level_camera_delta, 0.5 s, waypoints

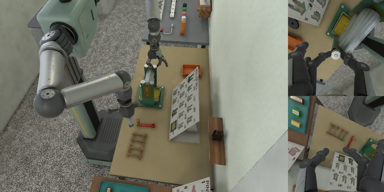R -121 951 596, 0 100 0, -32 0 95, 36, tips 0 -28 145, 23 102 129, 0 26 147, -23 102 129. L 25 1026 1069, 0 100 0, -95 0 -32, 20, tips 0 20 145, 23 -78 145, 0 -18 146, -23 -78 145. Base. Camera 1277, -4 78 62, 100 5 0

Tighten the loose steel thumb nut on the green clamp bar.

R500500500t500500499i500500500m500500499r500500500 L499498501500476500503t500502500i500500500m500499500r500500500 B500500500
